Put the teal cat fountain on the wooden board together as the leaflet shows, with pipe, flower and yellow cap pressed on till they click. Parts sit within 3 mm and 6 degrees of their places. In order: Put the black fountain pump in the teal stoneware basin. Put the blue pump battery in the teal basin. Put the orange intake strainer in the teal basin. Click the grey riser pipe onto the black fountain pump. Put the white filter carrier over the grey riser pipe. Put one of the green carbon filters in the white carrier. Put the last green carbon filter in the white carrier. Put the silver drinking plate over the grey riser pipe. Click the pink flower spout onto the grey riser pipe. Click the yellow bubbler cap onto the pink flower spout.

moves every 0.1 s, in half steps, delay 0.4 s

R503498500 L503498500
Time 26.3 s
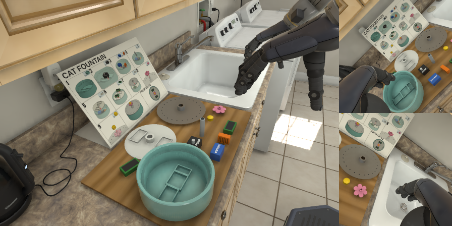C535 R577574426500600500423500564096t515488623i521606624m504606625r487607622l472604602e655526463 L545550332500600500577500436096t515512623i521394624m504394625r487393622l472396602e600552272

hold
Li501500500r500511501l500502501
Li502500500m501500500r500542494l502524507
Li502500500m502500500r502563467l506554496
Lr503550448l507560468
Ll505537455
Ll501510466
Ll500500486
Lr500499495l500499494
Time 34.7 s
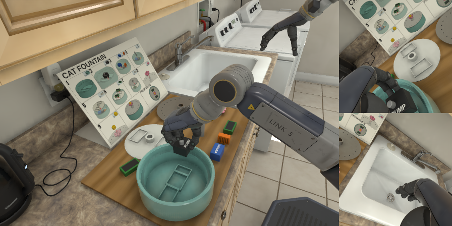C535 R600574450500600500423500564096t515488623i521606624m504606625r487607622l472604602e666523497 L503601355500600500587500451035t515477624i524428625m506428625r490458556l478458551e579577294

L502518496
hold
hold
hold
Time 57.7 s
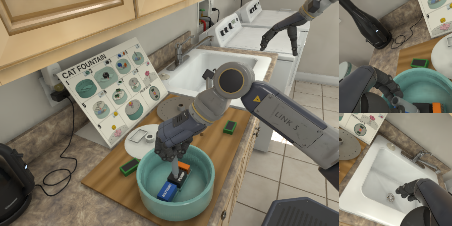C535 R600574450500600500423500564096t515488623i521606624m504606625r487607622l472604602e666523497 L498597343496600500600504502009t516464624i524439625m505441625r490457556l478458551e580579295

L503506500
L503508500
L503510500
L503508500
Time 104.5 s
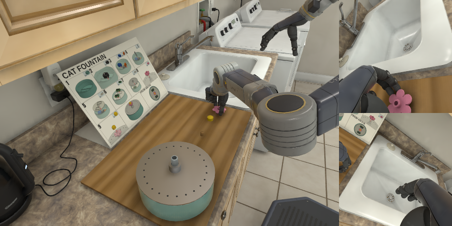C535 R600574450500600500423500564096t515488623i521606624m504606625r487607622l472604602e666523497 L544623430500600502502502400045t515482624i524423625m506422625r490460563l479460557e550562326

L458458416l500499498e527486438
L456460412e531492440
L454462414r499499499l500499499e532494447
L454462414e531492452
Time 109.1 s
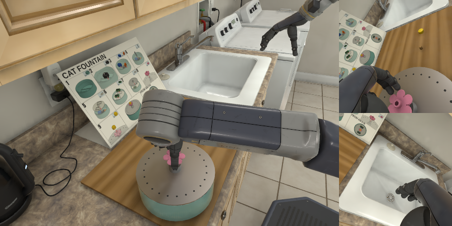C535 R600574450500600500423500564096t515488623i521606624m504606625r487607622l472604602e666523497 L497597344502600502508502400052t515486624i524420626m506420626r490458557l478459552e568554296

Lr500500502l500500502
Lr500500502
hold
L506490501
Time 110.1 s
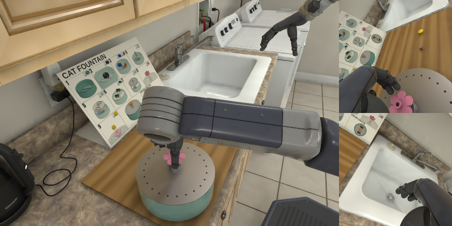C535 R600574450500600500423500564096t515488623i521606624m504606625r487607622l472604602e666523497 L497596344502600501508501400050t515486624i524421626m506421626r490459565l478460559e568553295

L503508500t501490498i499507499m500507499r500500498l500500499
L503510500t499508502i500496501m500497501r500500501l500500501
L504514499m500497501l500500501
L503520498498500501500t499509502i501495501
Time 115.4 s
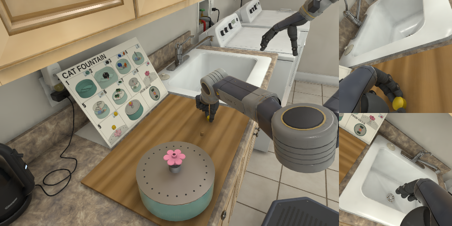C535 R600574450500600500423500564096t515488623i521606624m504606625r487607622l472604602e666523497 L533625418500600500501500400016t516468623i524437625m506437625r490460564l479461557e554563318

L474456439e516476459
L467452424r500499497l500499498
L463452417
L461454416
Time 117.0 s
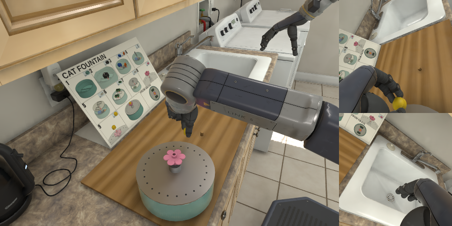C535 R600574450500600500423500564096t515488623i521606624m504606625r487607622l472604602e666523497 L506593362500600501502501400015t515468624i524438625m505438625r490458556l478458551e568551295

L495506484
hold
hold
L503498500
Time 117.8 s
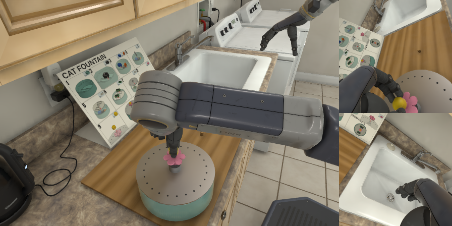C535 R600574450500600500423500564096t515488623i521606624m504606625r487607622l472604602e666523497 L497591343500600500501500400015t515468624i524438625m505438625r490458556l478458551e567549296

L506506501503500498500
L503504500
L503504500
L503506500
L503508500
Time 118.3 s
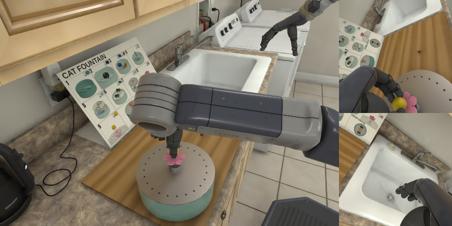C535 R600574450500600500423500564096t515488623i521606624m504606625r487607622l472604602e666523497 L497592343501600501501501400015t515468624i524438625m505438625r490458556l478458551e567550296

L503510500
hold
hold
hold
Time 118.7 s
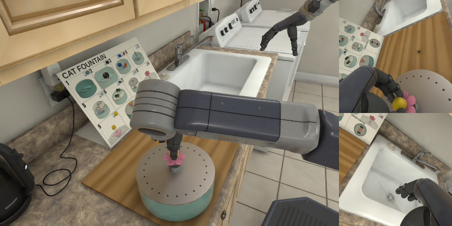C535 R600574450500600500423500564096t515488623i521606624m504606625r487607622l472604602e666523497 L497593343502600502502502400015t515468624i524438625m505438625r490458556l478458551e567551296

L503506500
L503512500
L504514499
L503516500
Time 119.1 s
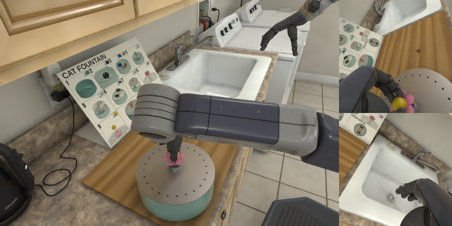C535 R600574450500600500423500564096t515488623i521606624m504606625r487607622l472604602e666523497 L497595343502600502501502400015t515468624i524438625m505438625r490458556l478458551e567552296

L502516499
L502514499
L502508499
L502500499
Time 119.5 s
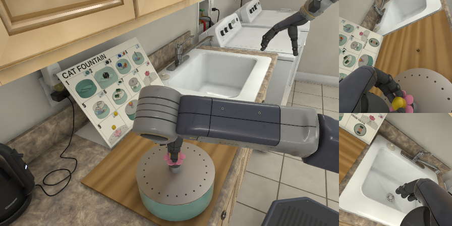C535 R600574450500600500423500564096t515488623i521606624m504606625r487607622l472604602e666523497 L498595343501600502502502400015t515468624i524438625m505438624r490458556l478458551e567552296

L503494500e502492499
L503490500e502488499
hold
hold
hold
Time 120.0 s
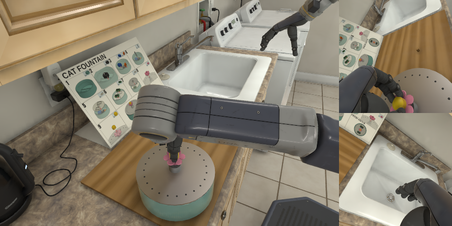C535 R600574450500600500423500564096t515488623i521606624m504606625r487607622l472604602e666523497 L497595343502600502501502400015t515468624i524438625m505438625r490458556l478458551e566552296

hold
hold
L503500500
L504502502t501481494i498511496m500509497r500499500
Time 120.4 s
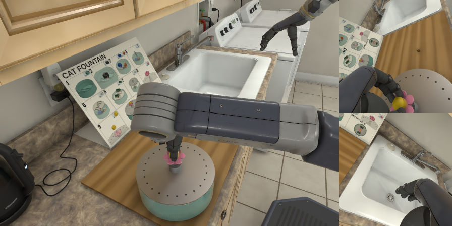C535 R600574450500600500423500564096t515488623i521606624m504606625r487607622l472604602e666523497 L497594343502600502502502400015t515468624i524438625m505438625r490458556l478458551e567551296

Lt500494498i499504499m500503499
L506500501t500501500i500499500m500499500r500501500
Lt501502500i500498500m500498500r500501500
Lt501502500i500496500m500497500
Lt500503500i500496500m500496500
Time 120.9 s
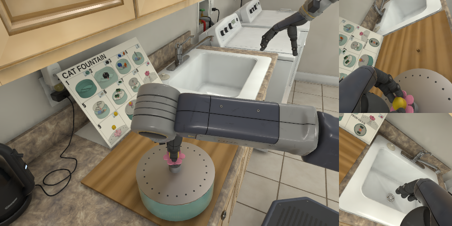C535 R600574450500600500423500564096t515488623i521606624m504606625r487607622l472604602e666523497 L497595343502600502502502400016t515468624i524438625m505438625r490458556l478458551e567551296

Lt500504500i500495500m500495500r500500503l500502504
Lm501497500r500501503l500501503
L503496500t500505500i500496500m501497500r500501507l501502505
L503482500t500512500i500489500m501489500l500500503
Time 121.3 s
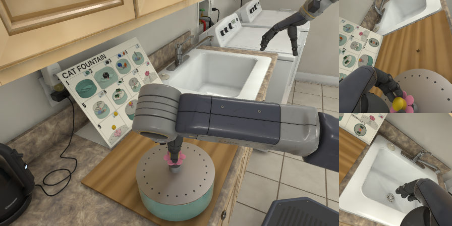C535 R600574450500600500423500564096t515488623i521606624m504606625r487607622l472604602e666523497 L498595343502600502502502400021t515471624i524435625m505435625r490458556l478458551e567551296

L507464499t500519500i499482500m500481500l500500503
L530448502t500517500i499484500m500483500r500500502l500500502
L558440502r500500502l501501503
L581442502l501500501e551476455
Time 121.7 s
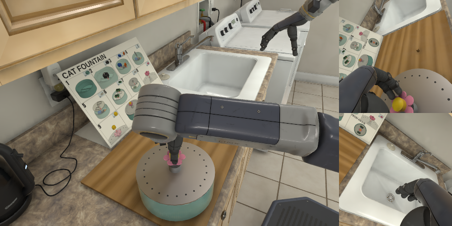C535 R600574450500600500423500564096t515488623i521606624m504606625r487607622l472604602e666523497 L498595343502600502502502400030t515475624i524430625m506430625r491459560l478460555e567551296

L595450504l500500501
L598458504l500500501
L592464503
L574480503e546496474
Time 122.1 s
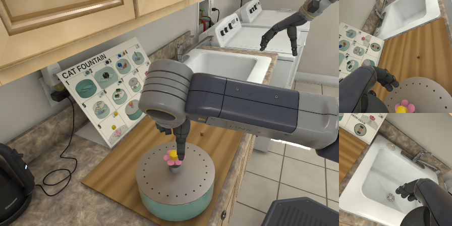C535 R600574450500600500423500564096t515488623i521606624m504606625r487607622l472604602e666523497 L503585344501600502502502400068t515494624i523412625m506411625r490460565l478460558e571548292

L551494503e533496484
L527500502
hold
hold
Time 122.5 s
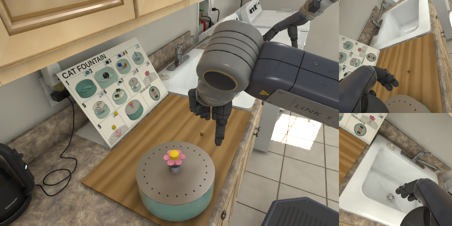C535 R600574450500600500423500564096t515488623i521606624m504606625r487607622l472604602e666523497 L523575344501600502502502400070t515496624i523411625m506411625r490460566l479461560e585545282

hold
hold
hold
hold
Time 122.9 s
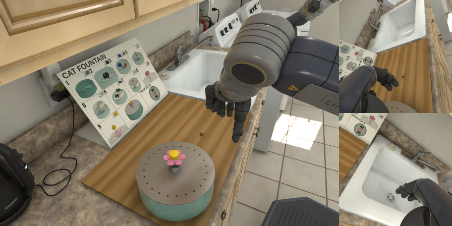C535 R600574450500600500423500564096t515488623i521606624m504606625r487607622l472604602e666523497 L530575344501600502502502400070t515496624i523411625m506411625r490460566l479461560e590545280

hold
L503498500
hold
hold
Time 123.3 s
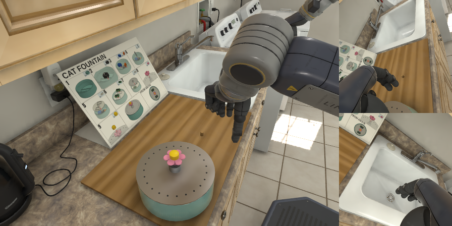C535 R600574450500600500423500564096t515488623i521606624m504606625r487607622l472604602e666523497 L530575344502600502502502400070t515496624i523411625m506411625r490460566l479461560e589545280

hold
hold
hold
hold
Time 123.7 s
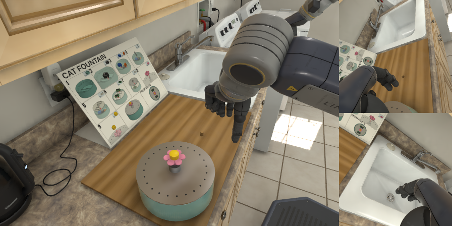C535 R600574450500600500423500564096t515488623i521606624m504606625r487607622l472604602e666523497 L530575344502600502502502400070t515496624i523411625m506411625r490460566l479461560e589545280

done
